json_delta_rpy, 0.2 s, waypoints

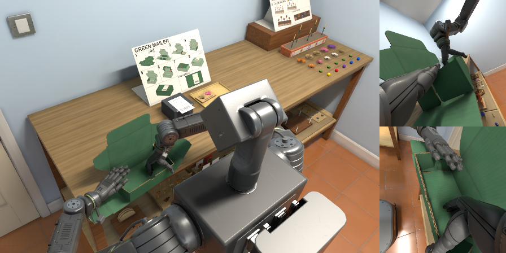R 447 -50 836, -36 -20 -91, 70 59 -41, 81, tips 13 -7 103, 18 89 104, 3 91 105, -11 90 102, -24 88 86. L 477 113 812, 8 -63 -77, -35 71 -62, 23, tips 44 -89 61, 22 -121 81, 4 -129 85, -15 -121 82, -33 -107 67. Base. Camera -186 364 1770, 56 -48 -67, -62 -79 5

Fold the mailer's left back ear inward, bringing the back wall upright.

{"right": {"position": {"x": -2.0, "y": -1.0, "z": -9.4}, "rotation": {"roll": -1.1, "pitch": 2.0, "yaw": -0.3}, "thumb": {"thumb_x": -2.4, "thumb_y": 0.7, "thumb_z": 0.0}, "index": {"index_x": 0.0, "index_y": -0.1, "index_z": 0.1}, "middle": {"middle_x": 2.2, "middle_y": 12.6, "middle_z": -2.3}, "ring": {"ring_x": 0.2, "ring_y": 0.6, "ring_z": 0.0}, "little": {"little_x": -0.4, "little_y": 0.7, "little_z": -0.5}}, "left": {"position": {"x": -0.1, "y": -0.9, "z": -15.3}, "rotation": {"roll": 0.8, "pitch": -1.5, "yaw": -0.1}, "grip": 0.31, "thumb": {"thumb_x": 1.3, "thumb_y": 1.5, "thumb_z": 1.2}, "index": {"index_x": -0.2, "index_y": 0.9, "index_z": 0.9}, "middle": {"middle_x": 0.0, "middle_y": -0.4, "middle_z": -0.4}, "ring": {"ring_x": 0.0, "ring_y": -1.2, "ring_z": -0.6}, "little": {"little_x": -2.3, "little_y": 5.2, "little_z": 5.9}}, "base": {"forward": 0.0, "left": -0.1, "turn_left": 0.0}}
